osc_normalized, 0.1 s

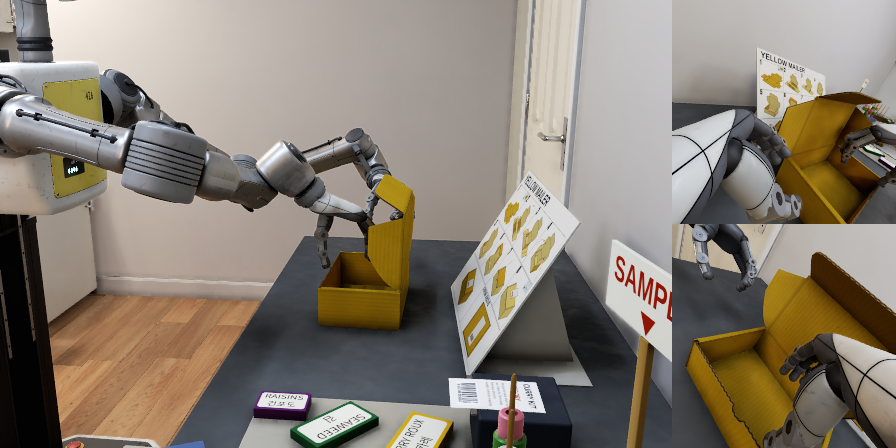R 663 6 869, 9 3 -100, 93 36 9, 74, tips 11 6 134, 25 96 136, 6 96 135, -11 97 131. L 720 231 894, -27 -80 -54, -93 37 -9, 48, tips 13 -19 134, 25 -83 135, 7 -83 135, -11 -84 131. Base. Camera 796 -1255 1275, -12 96 -26, 99 12 -1

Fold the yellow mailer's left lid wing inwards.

[0.045, 0.031, -0.076, -0.017, 0.034, 0.049, -0.53, -0.007, -0.022, 0.000, 0.000, 0.021, 0.000, 0.000, 0.013, 0.000, 0.000, 0.026, 0.000, 0.113, 0.005, -0.011, -0.077, 0.043, 0.070, 0.14, 0.001, -0.023, 0.000, 0.000, 0.011, 0.000, 0.000, 0.008, 0.000, 0.000, 0.000, 0.000, 0.000, 0.000, 0.000]
